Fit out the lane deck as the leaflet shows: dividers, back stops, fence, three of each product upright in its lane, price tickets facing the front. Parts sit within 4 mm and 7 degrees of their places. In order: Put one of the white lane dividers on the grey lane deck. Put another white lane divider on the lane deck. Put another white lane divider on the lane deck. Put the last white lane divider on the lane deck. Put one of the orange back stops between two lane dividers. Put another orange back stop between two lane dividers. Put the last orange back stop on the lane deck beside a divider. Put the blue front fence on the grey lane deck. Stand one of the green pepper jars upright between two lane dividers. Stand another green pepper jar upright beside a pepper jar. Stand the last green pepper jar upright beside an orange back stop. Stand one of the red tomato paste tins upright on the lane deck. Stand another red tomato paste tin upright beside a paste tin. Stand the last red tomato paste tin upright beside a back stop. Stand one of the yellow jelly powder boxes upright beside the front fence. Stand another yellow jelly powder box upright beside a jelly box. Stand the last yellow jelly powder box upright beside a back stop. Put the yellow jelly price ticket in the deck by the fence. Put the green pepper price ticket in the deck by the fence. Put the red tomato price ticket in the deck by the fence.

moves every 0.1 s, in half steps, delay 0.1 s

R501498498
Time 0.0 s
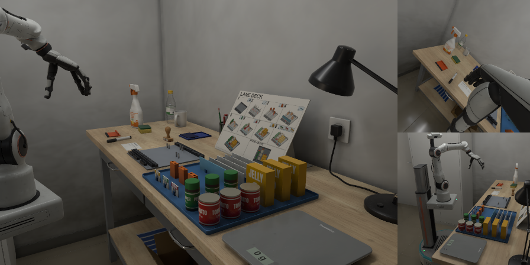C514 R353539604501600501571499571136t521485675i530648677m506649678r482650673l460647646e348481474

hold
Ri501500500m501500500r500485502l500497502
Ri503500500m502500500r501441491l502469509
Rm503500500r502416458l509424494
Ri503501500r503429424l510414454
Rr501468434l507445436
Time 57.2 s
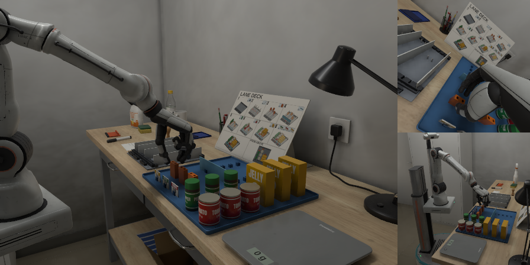C514 R478590518500600499587500549031t522541676i533593678m508593678r486557594l470555584e364480471

R500514498
R500510500
hold
hold
hold
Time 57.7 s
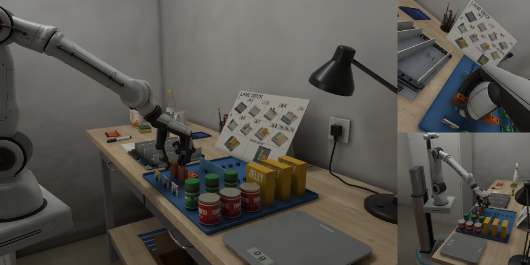C514 R478593518500600499587500550031t522541676i533593678m508593678r486557594l470555584e365480472

Rt500503501i500495500m500494500
R500500498
Rt500504501i500494500m500494500
Rt500506500i500494500m500494500
Rt499506500i500494500m500494500
Rt499507500i500494500m500494500
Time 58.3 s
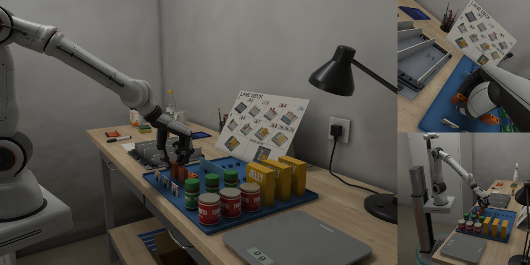C514 R478594518500600499587500550019t522545677i533586678m508585678r486557594l470555584e365480472

Rt500501499i500494499m500494499
Rt500505498i500498499m500498498
Rt501511496i499497498m500496497r500500497l500501498
Rt502518495i499496498m500495497r500500496l501500496
R500488500t502517495i499493498m500493497r500500496l501501496
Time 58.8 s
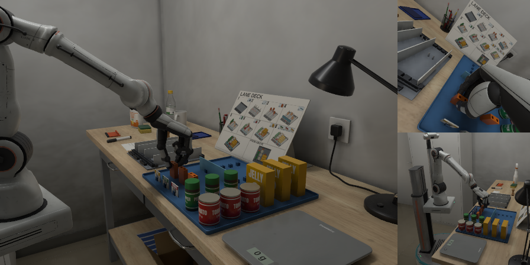C514 R478594518500600499587500550012t521548677i534582678m509581678r486557593l470556584e365480472

R500468500r500500496l501501496
R497446505t501515496r500500496l501501496
R497426513m499492497r500501496
R494418534r500501496l500501497
R490422560r500501496l500501497
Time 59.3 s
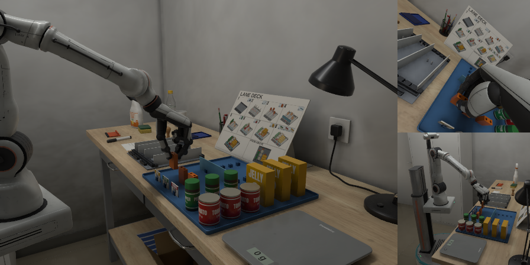C514 R478583519501600500587500549011t522549677i534582678m509582678r486557586l470557578e360480470

R486436579
R485450592500500500500i498492497r499501497l500501497
R482468599
R481478603r499502498
R481488603
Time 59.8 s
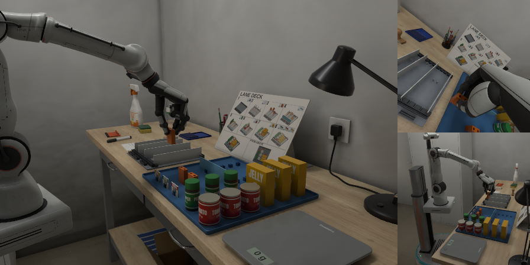C514 R474567541501600499587500549011t522549677i534582678m509581678r486558581l469559573e361480470

R481492603502500500500
R482496605r500502498l500501499
R482498605
R482500605
R481502603
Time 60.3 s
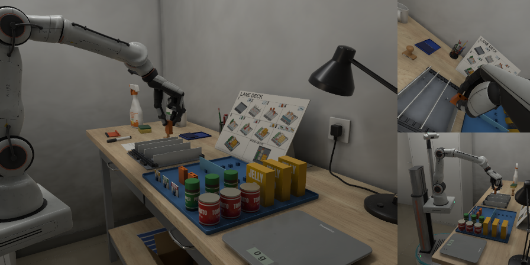C514 R469565571501600499587500549011t522549677i533582678m509581678r486561579l469560572e370481480

R482504605
R481506603
R482514597503500497500
R484530582
R489550556
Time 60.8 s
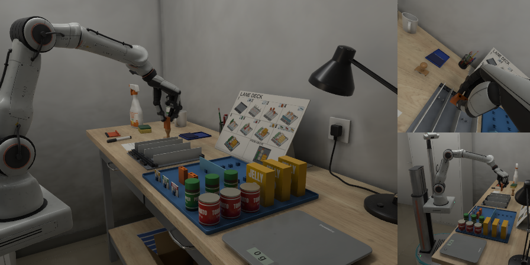C514 R465567600501600499587499549011t522549677i533582678m509581678r486561579l469560572e379486496

R497568521
R500568498
R501554494
R501532496
R501514496
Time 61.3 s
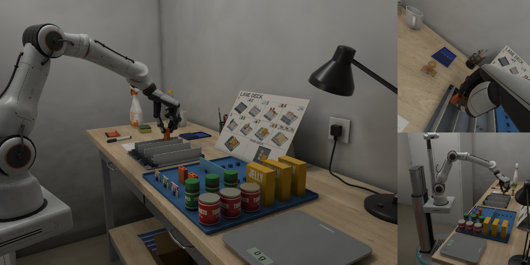C514 R463583608502600500587499549011t522549677i533582678m509581678r486561579l469560572e382489504

hold
R499496496
hold
hold
hold
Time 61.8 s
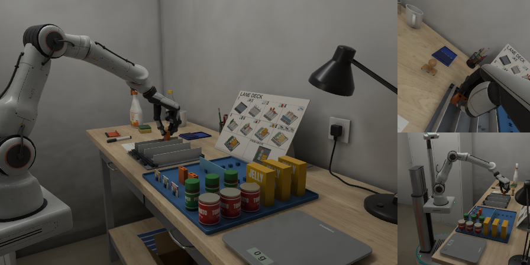C514 R463585607502600500587498549011t522549677i533582678m509581678r486561579l469560572e382489504

R501498496
hold
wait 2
R500500500500498500500
R502502501502496500500
R502504500
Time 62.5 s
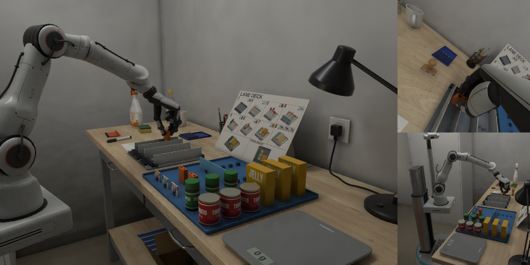C514 R463585607502600500587498550011t522549677i533582678m509581678r486561579l469560572e382489504

R501506498
R500508498
R500508498
R500508498
R499508496
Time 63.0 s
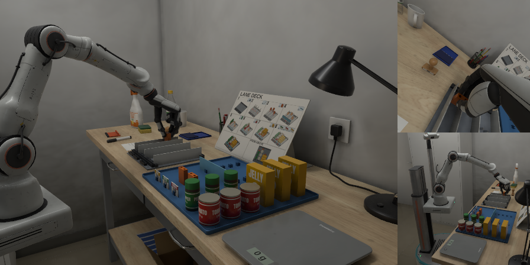C514 R464587608502600501586498551011t522549677i533582678m509581678r486561579l469560572e383490504

R499508496
R500506498
R500508498
R500508498
R500506498
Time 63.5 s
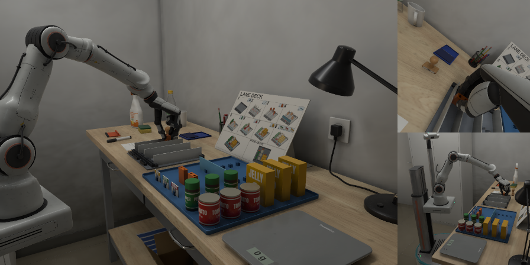C514 R464590608502600501586498550011t522549677i533582678m509581678r486561579l469560572e383490505

R500506498
R500508498
R500508498
hold
R499502496
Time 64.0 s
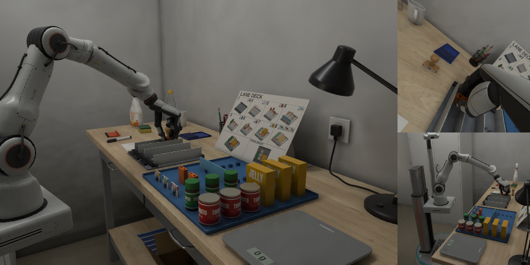C514 R464592608502600501586498550011t521549677i533581678m509581678r486561579l469560572e384491506

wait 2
Rt501508498i499496499m500496498
R499500496t500501500i500499500m500499500
Rt500499500i500501500m500501500
R500500498t500498500i500502500m500502500
Rt500498500i500502500m500502500
R499496496t500498500i500503500m500503500
R499494496t500493500i500508500m500509500r500498505l501498504
R500490498i500508500m500509500l500499505
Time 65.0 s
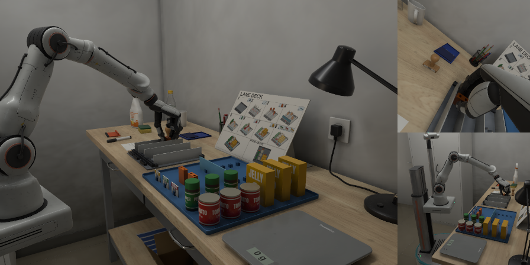C514 R464593608502600501586498551017t521546677i534585678m509584678r486561579l469560572e384491506

R501476496r500498510l502496506
R503460487i500503500r500498507l501498507
R508456457r500500505l500499504
R515462426r500500503l500500504
R521472405r500500503
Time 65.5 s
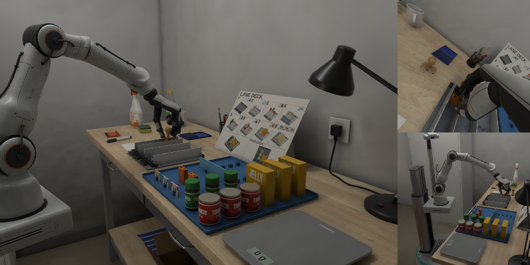C514 R465586604502600501586498550032t521540677i534593678m509593679r486558590l469556581e382488501

R523482396499500502500l501500502
R524488392r500499502l501500502
R524492394
R523494390
R522496392
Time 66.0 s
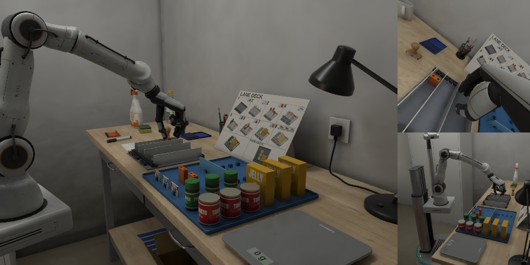C514 R471581576502600501586498551032t521540677i534593678m509593678r486557593l470556584e375482485

R522496392
R522498394
R524500392
R525500396497500503500
R524502394
